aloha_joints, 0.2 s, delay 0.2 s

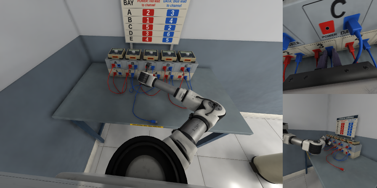R joints 54 81 -94 114 -149 66 70, 865 28 43, 81 0 -59, 1 -100 0, 16. Torso joints 607. Base. Head 5 50. Camera 247 7 544, 64 6 -77, 9 -100 0
[0.948, 1.413, -1.633, 1.995, -2.608, 1.159, 1.228, 0.15, 0.607, 0.000, 0.000, 0.000, 0.088, 0.871]

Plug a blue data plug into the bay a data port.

[0.956, 1.418, -1.626, 2.019, -2.602, 1.180, 1.235, 0.25, 0.607, 0.000, 0.000, 0.000, 0.087, 0.871]
